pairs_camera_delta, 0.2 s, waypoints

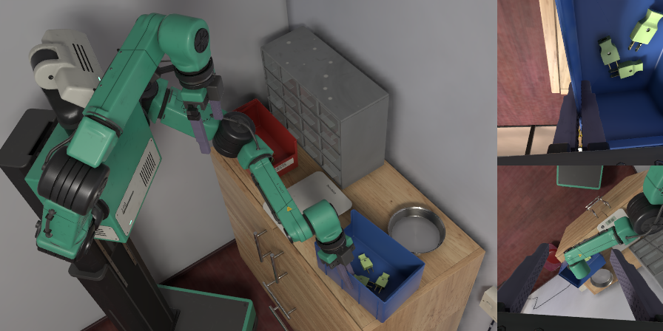R -73 -69 1088, 14 63 76, 23 -77 59, 80. L 256 294 1385, 39 77 51, 75 -58 31, 3. Camera 1356, -14 -63 -76

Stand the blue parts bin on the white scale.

R: position x=-1 y=+0 z=+0 rotation rx=+0.0 ry=+0.1 rz=-0.1 | L: position x=-1 y=-5 z=-6 rotation rx=+0.1 ry=+0.2 rz=-0.1 grip=-3
